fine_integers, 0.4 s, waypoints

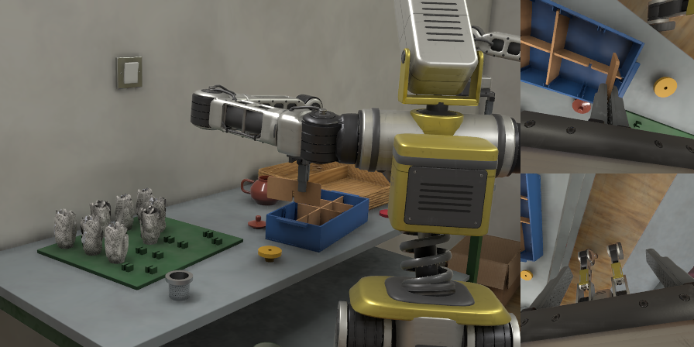R 384 -125 339, 0 0 -100, 0 -100 0, 110. L 397 256 152, 0 0 -100, -95 32 0, 3. Base. Camera -1279 243 619, 96 7 -25, 8 -100 4
38374,-12507,33875,31406,-2,1,11000,39659,25567,15157,18291,-25518,-9,301,0,0,0

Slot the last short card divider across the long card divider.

38367,-12493,33891,31411,0,-2,11000,42064,21852,12930,16368,-26804,16,1,-1,1,2
